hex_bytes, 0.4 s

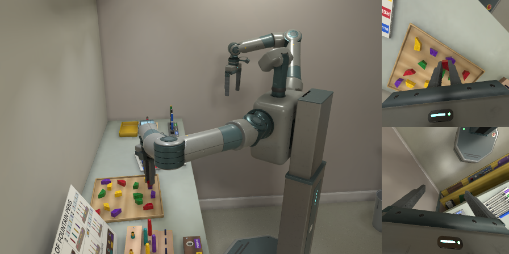R 259 583 2021, 0 100 0, -56 0 -83, 128. L -183 809 1336, 0 100 0, 76 0 -65, 19. Base. Camera 886, 0 38 93, 100 0 0

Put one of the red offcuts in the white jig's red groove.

7FE7FC802800800800000A3F5107E98107FDE9EFFF800800800
